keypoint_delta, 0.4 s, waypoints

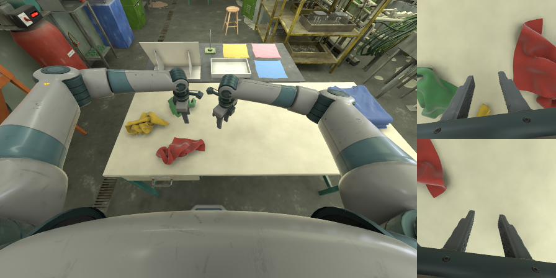R 78 601 475, 1 99 11, 65 -9 75, 48. L -120 603 520, 0 99 13, -3 13 -99, 49. Base. Head 0 58. Camera 1558, 0 85 53, 100 0 0

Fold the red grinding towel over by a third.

R459510467483497503510506472 L466510487497498484504506485 B500500500
